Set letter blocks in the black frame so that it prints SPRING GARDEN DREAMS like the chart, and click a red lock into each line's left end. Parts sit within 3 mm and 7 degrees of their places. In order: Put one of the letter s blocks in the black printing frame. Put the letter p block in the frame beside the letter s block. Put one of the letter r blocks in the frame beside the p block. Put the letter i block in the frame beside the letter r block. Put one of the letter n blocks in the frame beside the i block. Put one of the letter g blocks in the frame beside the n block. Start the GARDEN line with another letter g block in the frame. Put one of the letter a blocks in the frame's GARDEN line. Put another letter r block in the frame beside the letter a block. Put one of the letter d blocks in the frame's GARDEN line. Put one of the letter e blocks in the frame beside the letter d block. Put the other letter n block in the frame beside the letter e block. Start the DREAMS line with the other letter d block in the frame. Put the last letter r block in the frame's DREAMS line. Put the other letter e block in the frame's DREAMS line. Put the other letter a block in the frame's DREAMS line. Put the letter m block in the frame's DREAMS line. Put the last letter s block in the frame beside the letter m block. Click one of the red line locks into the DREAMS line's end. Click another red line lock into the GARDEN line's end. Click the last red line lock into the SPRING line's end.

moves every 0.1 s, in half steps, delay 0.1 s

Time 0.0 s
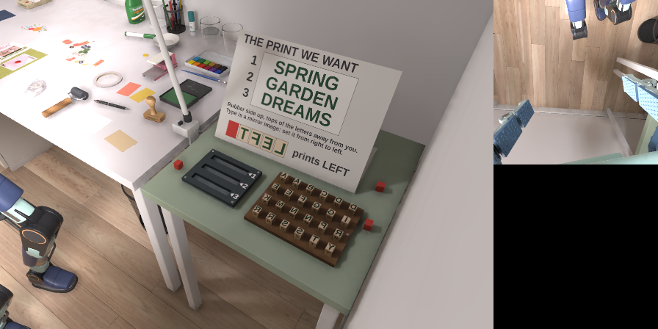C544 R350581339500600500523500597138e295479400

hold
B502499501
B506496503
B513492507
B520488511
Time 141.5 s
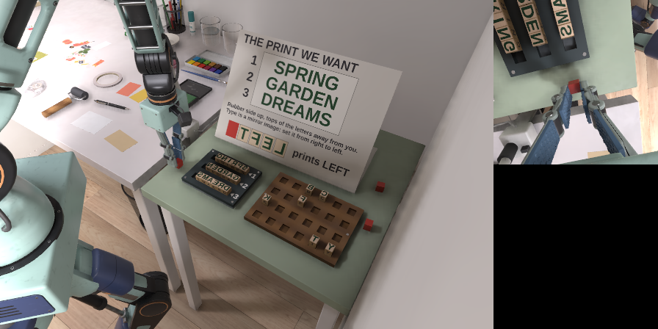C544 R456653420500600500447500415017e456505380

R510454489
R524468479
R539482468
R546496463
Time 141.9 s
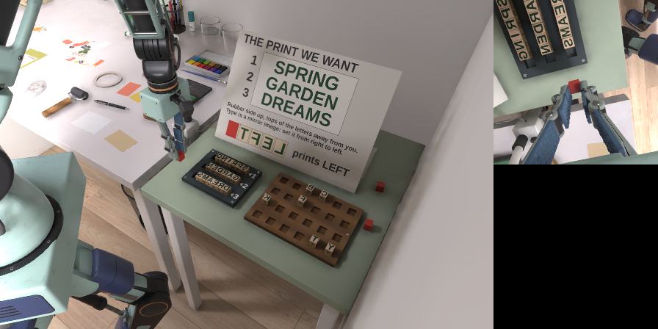C544 R460644416500600500447500415017e455499372

R543504464500502500500
R533510472
R519510485
R508506493
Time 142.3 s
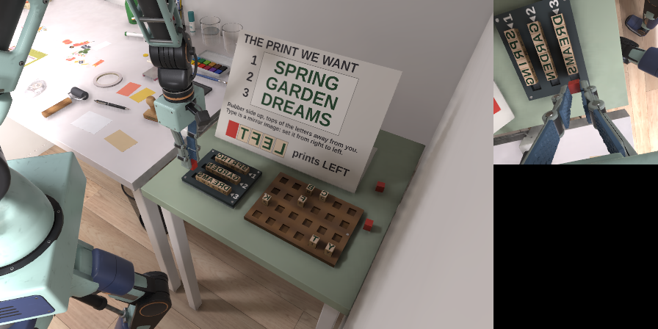C544 R468645409500600500446500416017e460499366

R501502498
hold
hold
R500512500
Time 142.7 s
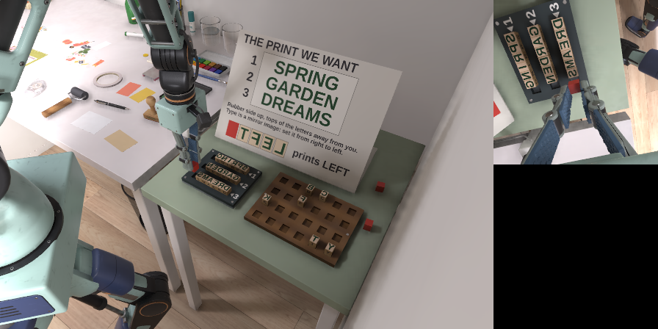C544 R469646409500600500446500416017e460499367

R501522498
R503524499
R502520501
R500518500
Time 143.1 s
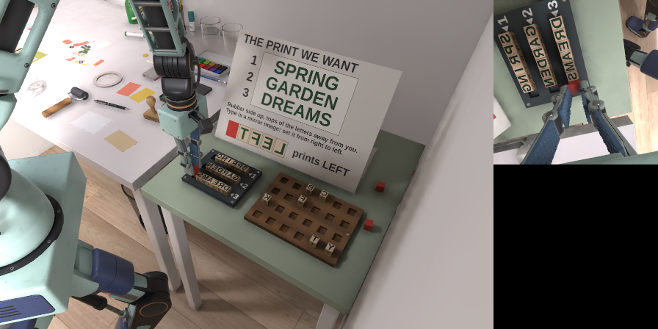C544 R469650409500600500446500416017e462502369

R500514500
R500510500
R500508500
R500506500
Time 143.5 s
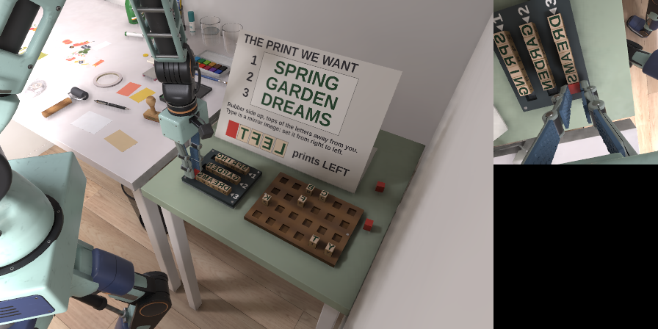C544 R469653409500600500446500416017e463504371

hold
hold
R500506500
R500512500
R500514500
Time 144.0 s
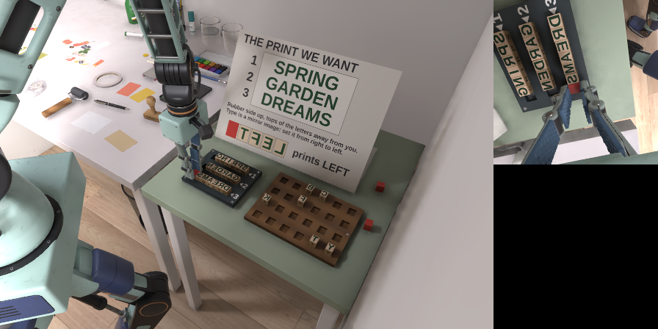C544 R469653409500600500446500416017e463504372

R500518500
hold
hold
hold
R500510500
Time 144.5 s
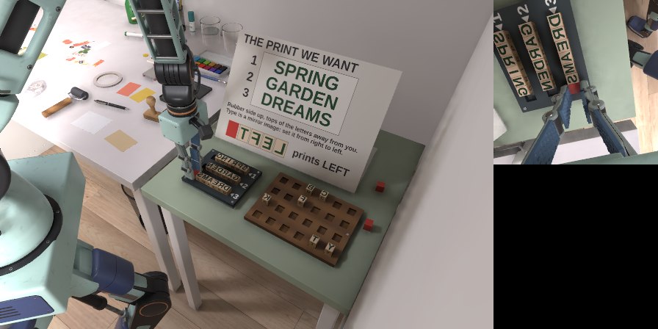C544 R469653409500600500446500416017e463504372

R500504500
R500500500
R500498500
hold
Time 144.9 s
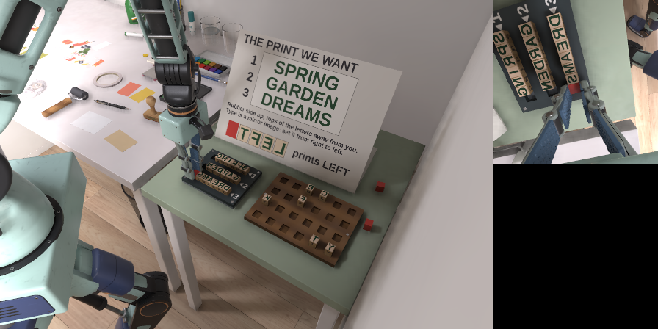C544 R469653409500600500446500416017e463504372

hold
R500498500500500500511
hold
hold
hold
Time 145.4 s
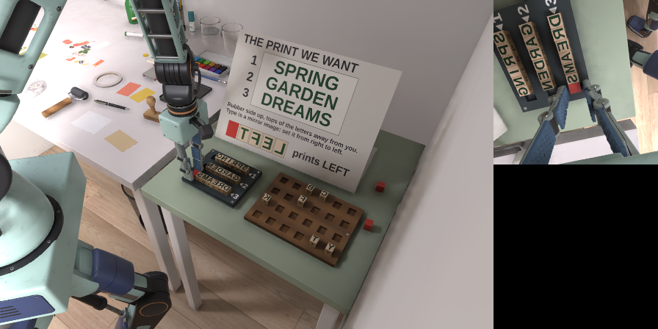C544 R469653409500600500446500416028e463504372

hold
hold
R500486500
R502472501500502500500
R506466497500508500500
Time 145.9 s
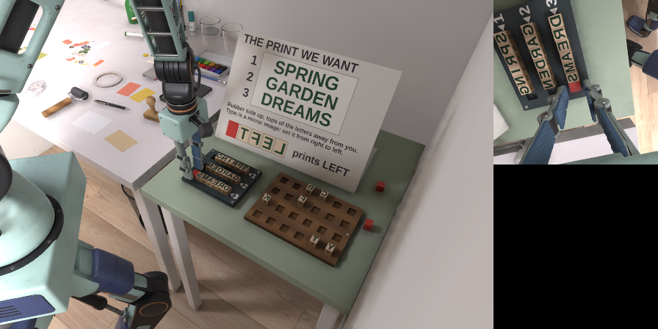C544 R469651409500600500446500416028e462503371

R514470494501516503500
R531482487503530504500
R552494482503546504500e514500478
R575500471504564505500
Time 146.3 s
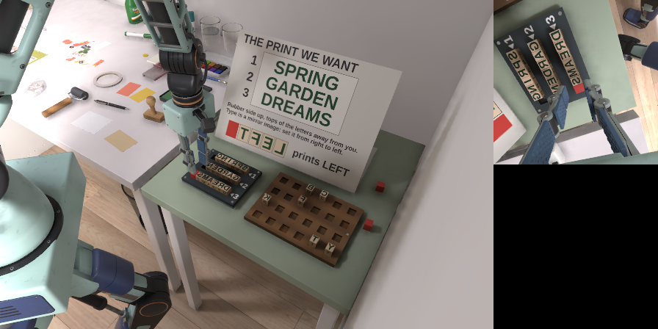C544 R474646407499600501432500427028e462500365

R591502464507576504500
R600502459508582502500
R602500458508584502500
R602500460509582500500
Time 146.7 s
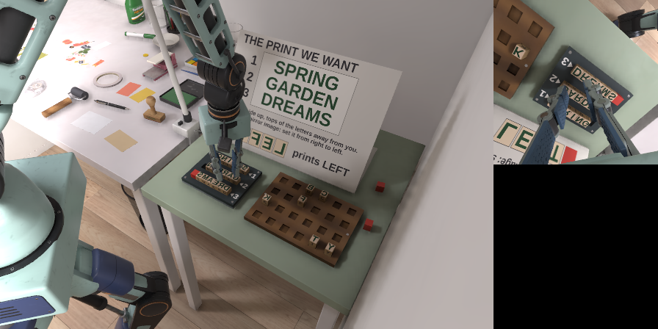C544 R494646400498600507403500476028e468501358

R600500459509580500500
R600500459508580497500
R597500460507578495500
R599500461508580493500
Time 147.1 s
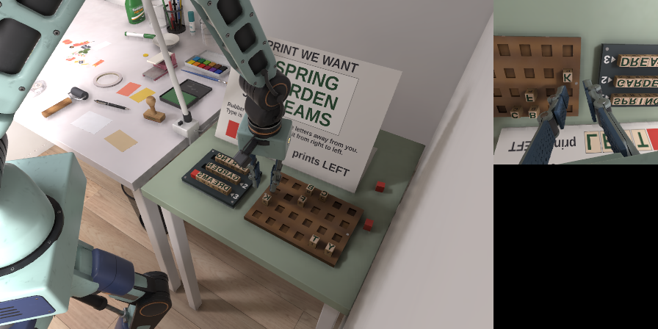C544 R516646391504599513407499536028e474504352

R601500462508582493500
R600498464506582492500
R600498464505582491500
R597500465503580490500
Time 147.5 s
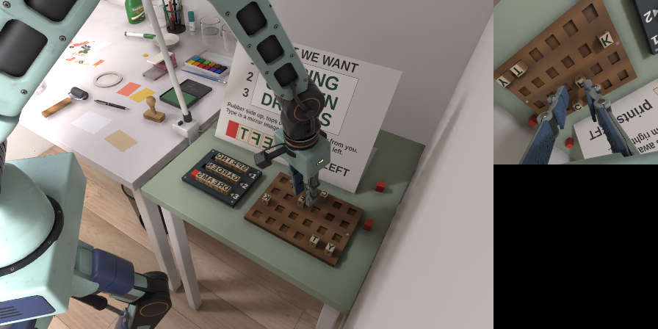C544 R538646383516598512445499584028e477507353

R599498465501580489500
R597498469501580489500
R596498471499580488500
R580500476498568490500
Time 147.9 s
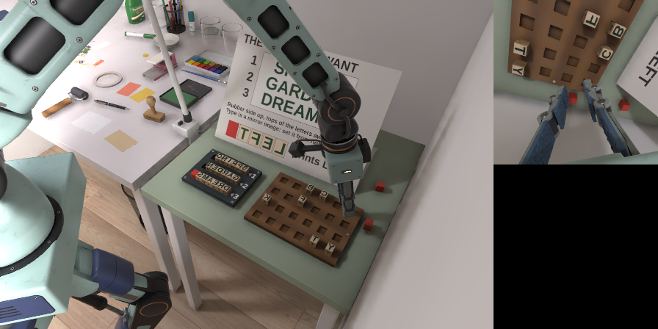C544 R559646375526597499504499600028e480515365

R562500485497556492500
R541502490497542494500
R521504495498526495500
R508504497499512497500
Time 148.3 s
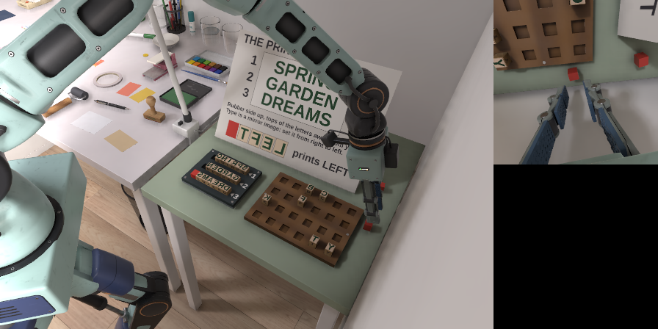C544 R572647372527595487542500591028e482527376

R503502499
hold
hold
R498510499
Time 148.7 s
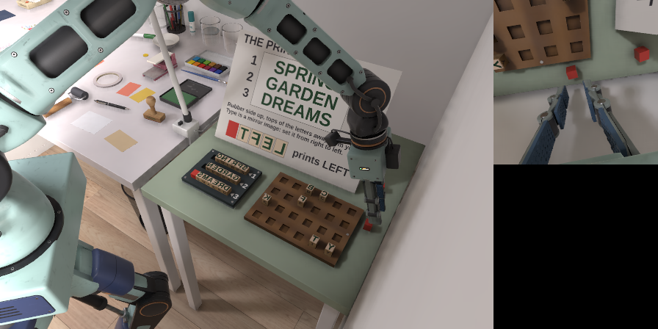C544 R572647372527595486545500590028e482529377

R497520501
R497528501
R500528500
R500526500
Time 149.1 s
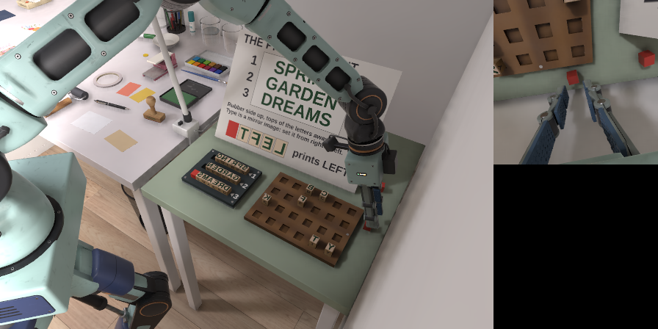C544 R572651372527595486544500590028e483531378

R500522500
R498514499
R498508499
R500502500
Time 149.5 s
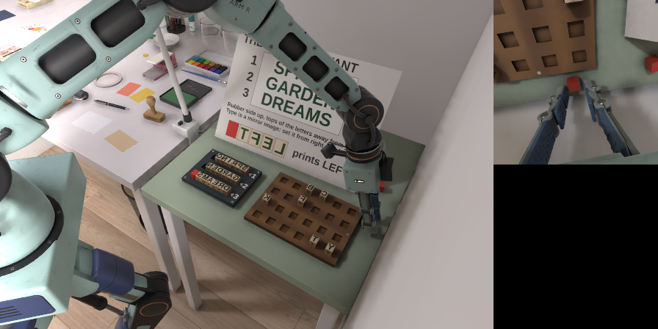C544 R572655372527595486544500590028e484534378

hold
R500500500500498500472
hold
hold
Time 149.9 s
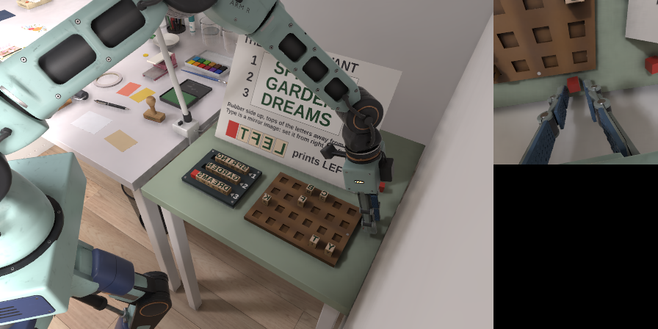C544 R572656372527595486544500590026e484534378

hold
hold
hold
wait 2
R500480500
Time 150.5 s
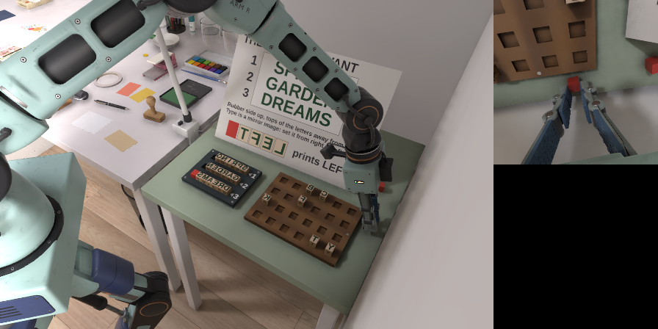C544 R572656372528595486544500590017e484534378

R500462500
R495450502500494500500
R486450506500484500500
R469462513500470500500
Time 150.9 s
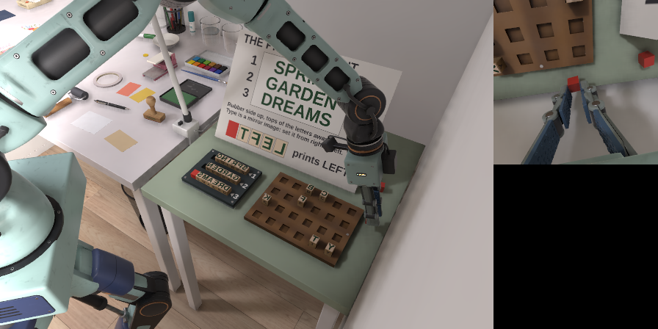C544 R571649372528595487542500591017e482529377

R451480520499454502500
R429496529499438502500
R412500536499424502500
R404502538501418503500
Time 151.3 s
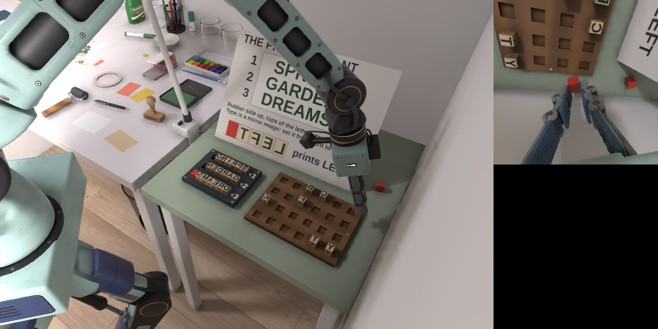C544 R561644376531595497510500599017e477516370

R405502541501418503500
R406502542501420503500
R406502544500420504500
R406502544500420504500
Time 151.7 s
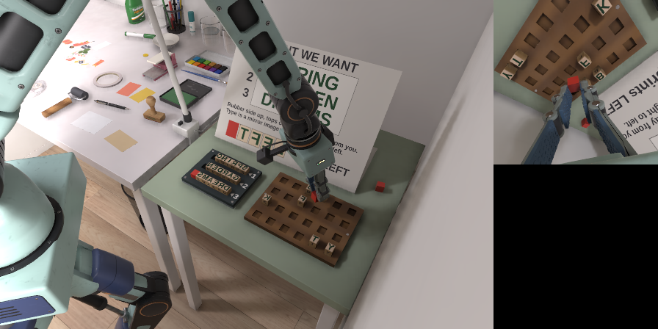C544 R540644385528595515450501587017e475505354

R408502543501420503500
R408502543501418503500
R407502544501418503500
R409502545500420504500
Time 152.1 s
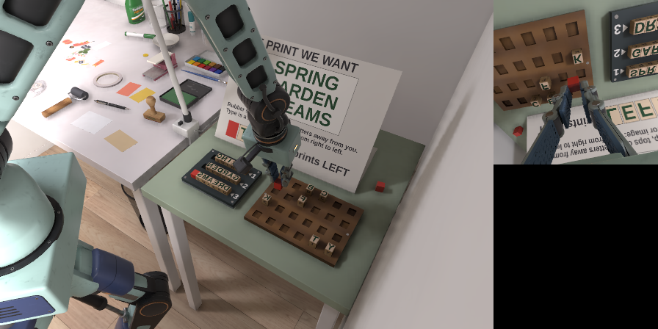C544 R519643395514595528409501542017e477503341

R408502547501418503500
R405502548501418503500
R405502548501418503500e520520506
R408502547499420502500e519522519
